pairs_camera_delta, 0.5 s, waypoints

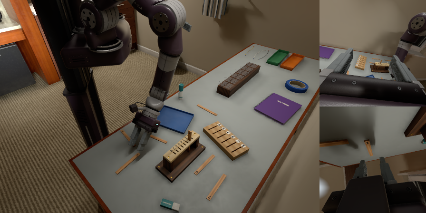R -90 149 729, -40 92 0, 77 34 -54, 36. L 88 -350 835, 48 63 -60, -85 19 -48, 94. Base. Camera 643, -2 -77 -64

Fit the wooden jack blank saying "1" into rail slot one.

R: position x=-2 y=+18 z=+14 rotation rx=+2.2 ry=-1.1 rz=+4.5 | L: position x=+0 y=+1 z=+0 rotation rx=-0.1 ry=+0.1 rz=+0.0 | base forward=+0 left=+0 turn_left=+0.0
